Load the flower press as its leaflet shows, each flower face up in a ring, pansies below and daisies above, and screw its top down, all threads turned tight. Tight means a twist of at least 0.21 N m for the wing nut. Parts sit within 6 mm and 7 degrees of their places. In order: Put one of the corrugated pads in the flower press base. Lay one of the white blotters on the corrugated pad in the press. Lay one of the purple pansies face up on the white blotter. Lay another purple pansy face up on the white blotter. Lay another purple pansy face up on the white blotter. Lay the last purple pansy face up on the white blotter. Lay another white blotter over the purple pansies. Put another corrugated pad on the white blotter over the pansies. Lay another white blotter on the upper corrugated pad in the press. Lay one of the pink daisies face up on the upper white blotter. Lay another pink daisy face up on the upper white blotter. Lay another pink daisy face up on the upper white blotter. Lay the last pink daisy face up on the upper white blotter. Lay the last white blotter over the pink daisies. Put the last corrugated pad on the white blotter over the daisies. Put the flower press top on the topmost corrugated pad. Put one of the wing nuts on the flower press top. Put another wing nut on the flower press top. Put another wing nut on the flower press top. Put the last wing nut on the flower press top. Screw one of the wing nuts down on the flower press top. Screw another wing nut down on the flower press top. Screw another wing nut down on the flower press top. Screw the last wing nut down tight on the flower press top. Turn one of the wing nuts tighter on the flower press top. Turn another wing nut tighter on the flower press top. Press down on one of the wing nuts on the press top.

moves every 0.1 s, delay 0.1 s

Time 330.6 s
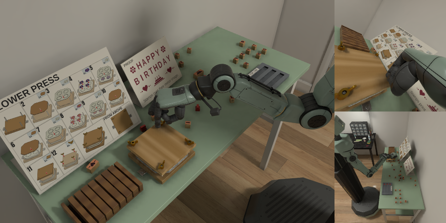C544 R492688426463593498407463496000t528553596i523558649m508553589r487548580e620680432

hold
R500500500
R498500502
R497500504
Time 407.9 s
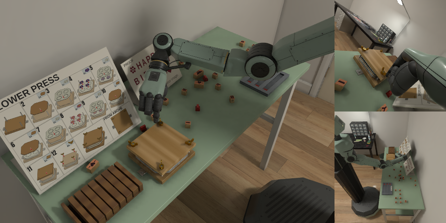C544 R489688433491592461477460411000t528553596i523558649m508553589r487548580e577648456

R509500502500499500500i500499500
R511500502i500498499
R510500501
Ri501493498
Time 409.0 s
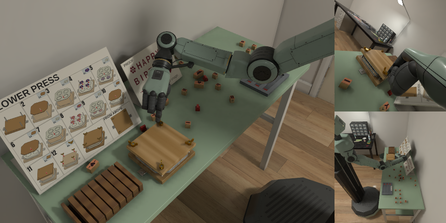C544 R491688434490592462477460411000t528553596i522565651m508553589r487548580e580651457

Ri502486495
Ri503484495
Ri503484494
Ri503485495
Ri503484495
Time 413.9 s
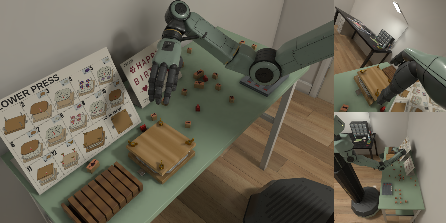C544 R500659432491592461478460411115t520487647i527621650m505626650r484626646e581652456

done
